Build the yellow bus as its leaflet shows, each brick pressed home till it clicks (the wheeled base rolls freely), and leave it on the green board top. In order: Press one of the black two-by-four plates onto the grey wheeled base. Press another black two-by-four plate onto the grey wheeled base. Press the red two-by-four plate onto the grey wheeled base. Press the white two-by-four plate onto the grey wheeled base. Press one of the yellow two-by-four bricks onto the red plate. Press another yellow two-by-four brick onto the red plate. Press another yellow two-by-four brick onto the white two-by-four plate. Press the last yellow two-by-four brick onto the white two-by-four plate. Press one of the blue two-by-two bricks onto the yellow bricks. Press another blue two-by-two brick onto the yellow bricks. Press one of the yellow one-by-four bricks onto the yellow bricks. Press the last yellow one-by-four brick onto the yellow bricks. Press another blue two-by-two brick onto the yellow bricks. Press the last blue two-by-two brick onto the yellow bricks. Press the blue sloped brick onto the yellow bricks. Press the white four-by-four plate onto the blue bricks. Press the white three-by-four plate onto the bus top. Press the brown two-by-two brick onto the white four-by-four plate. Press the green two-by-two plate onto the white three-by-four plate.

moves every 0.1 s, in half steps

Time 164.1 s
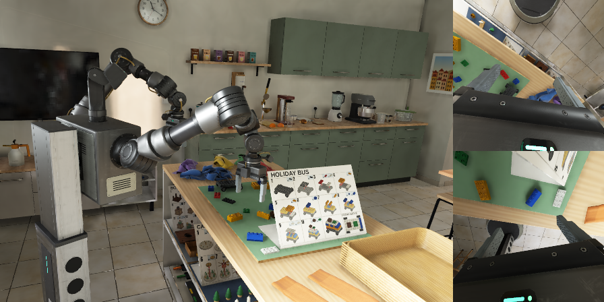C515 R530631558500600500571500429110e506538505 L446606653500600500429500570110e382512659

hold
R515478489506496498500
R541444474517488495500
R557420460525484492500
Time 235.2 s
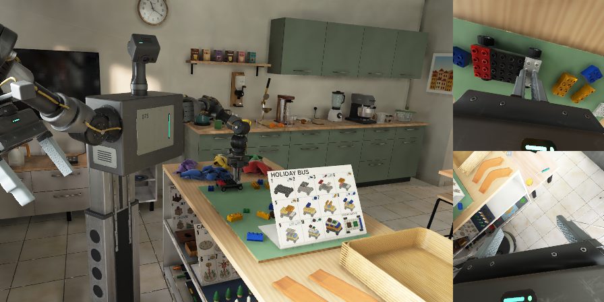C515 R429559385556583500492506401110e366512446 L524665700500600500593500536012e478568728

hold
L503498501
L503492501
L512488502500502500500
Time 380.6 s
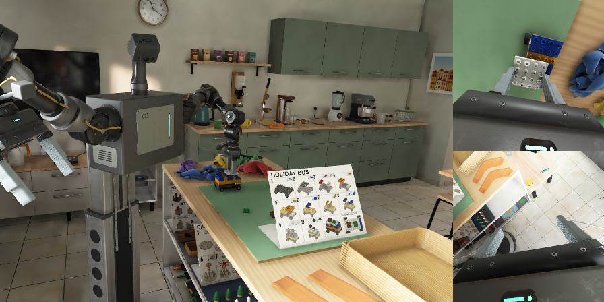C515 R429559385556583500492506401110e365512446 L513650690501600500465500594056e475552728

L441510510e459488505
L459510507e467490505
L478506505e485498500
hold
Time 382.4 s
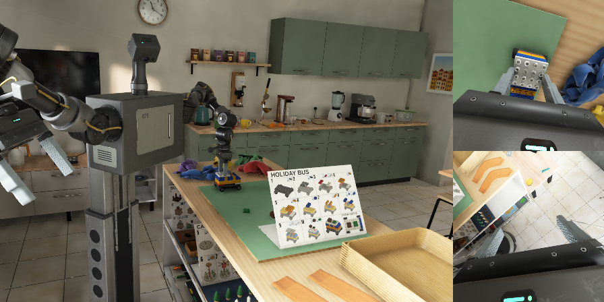C515 R429559385556583500492506401110e365512446 L504654692500600500464501593056e469550729

L500514500
L501518502
L501522502
L503522503499500503500
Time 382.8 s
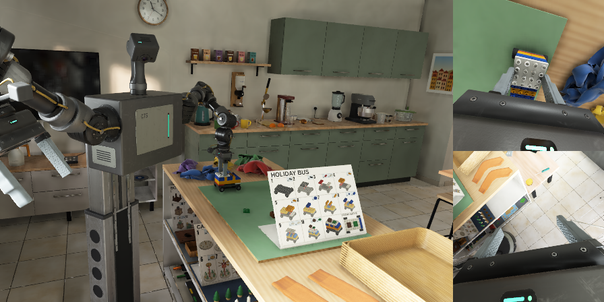C515 R429560384556583500492506401110e365512446 L503655692501600500464500593057e470550729

L503522503
hold
hold
hold
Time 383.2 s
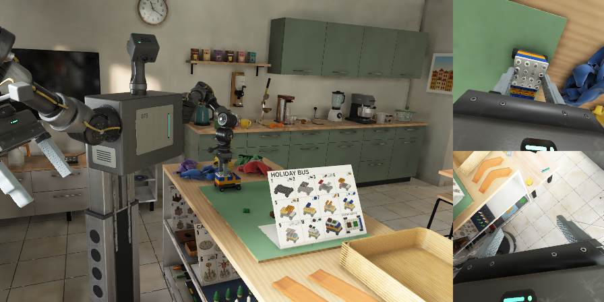C515 R429560384556583500492506401110e365512446 L504655692500600500464500593056e470550729

L501532502
L502540504
L503538503
L504504505
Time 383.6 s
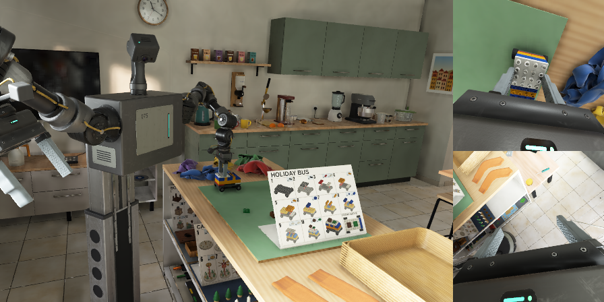C515 R429560385556583500492506401110e365512446 L504655692500600500464500593056e470551729

hold
L502504504500500500500
L498504501
hold
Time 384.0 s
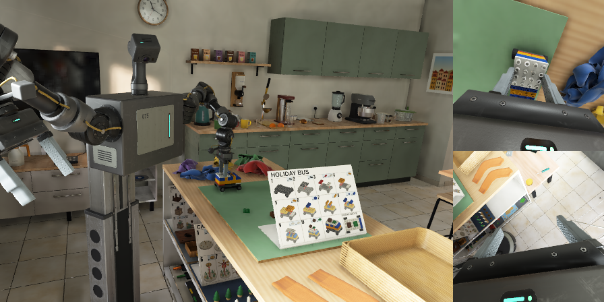C515 R429559385556583500492506401110e365512446 L504655692500600500464500593056e470550729

hold
hold
hold
hold
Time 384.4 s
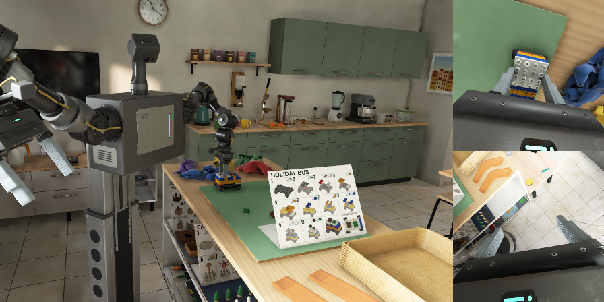C515 R429559385556583500492506401110e365512446 L504655692500600500464500593056e471550729

hold
hold
R501500502
hold
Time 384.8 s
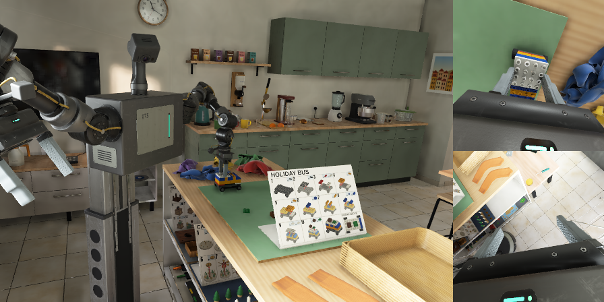C515 R429559385556583500492506401110e365512446 L504655692500600500464500593056e471550729

hold
hold
L499504503500500500510
L501504502500500500508
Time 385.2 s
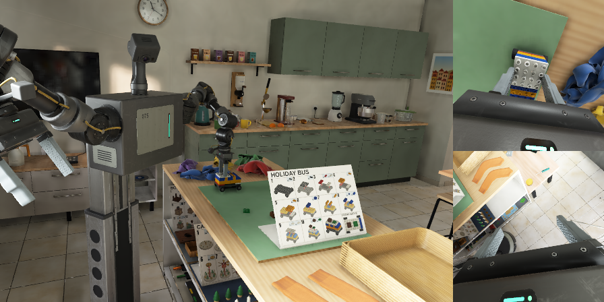C515 R429559385556583500492506401110e365512446 L504655692500600500464500593057e471550729

hold
hold
hold
L498500501
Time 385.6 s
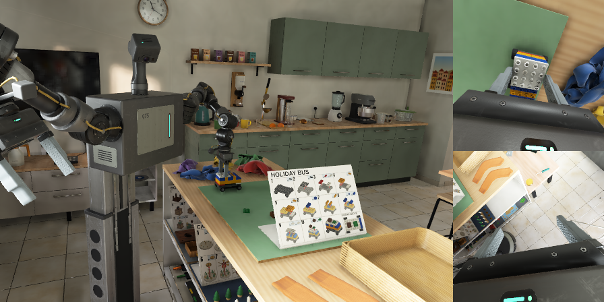C515 R429559385556583500492506401110e365512446 L504656692500600500464500593065e471551729

hold
hold
hold
hold
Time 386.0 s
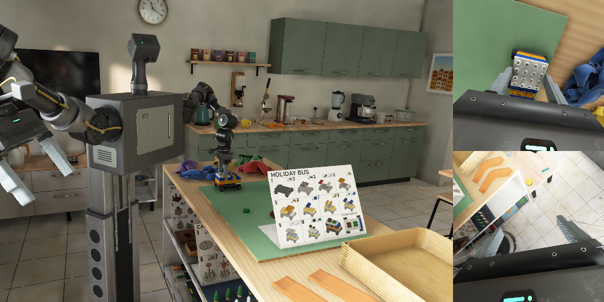C515 R429559385556583500492506401110e365512446 L504656692500600500464500593065e471551729

L500494500
L503488501
L514488503
L531490502499498498511
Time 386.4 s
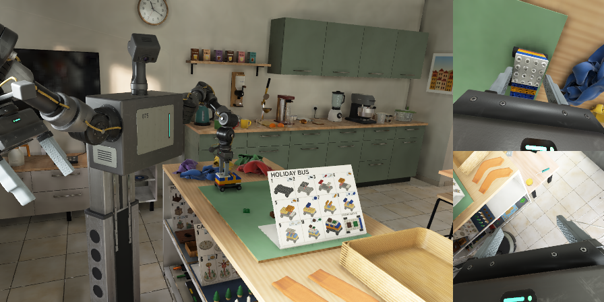C515 R429559385556583500492506401110e365512446 L506654692500600500464500593064e470550729

L552492504501498497500
L570494507503498497500
L589498510503498497500
L602500511503496497500
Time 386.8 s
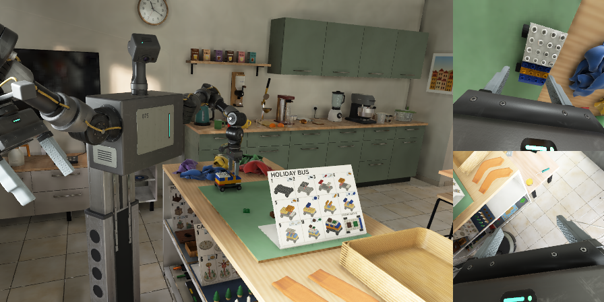C515 R429559385556583500492506401110e365512446 L521653694502600501462500593075e478552727

L611500511502496495500
L613500510504496494500
L611500511504496494500
L611500511504496494500
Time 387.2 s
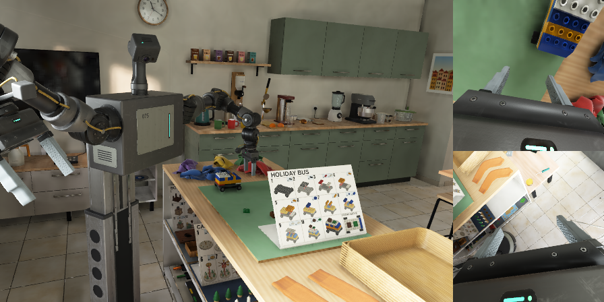C515 R429559385556583500492506401110e365512446 L541653696505600503460500592075e492557723

L611500511504496494500
L611500509503496492500
L611500511503496492500
L612502513504496494500
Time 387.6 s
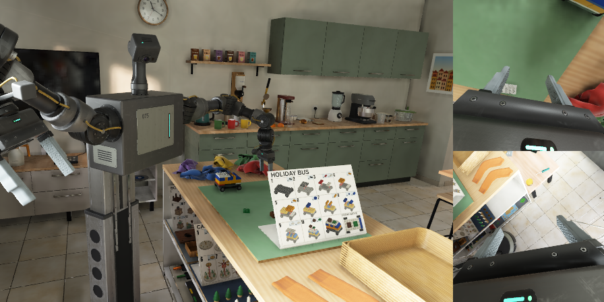C515 R429559385556583500492506401110e365512446 L566653699509599505457500590075e505563716

L608510513504496494500
L607520511504496494500
L601534511504496494500e574528434
L596542511503496492500
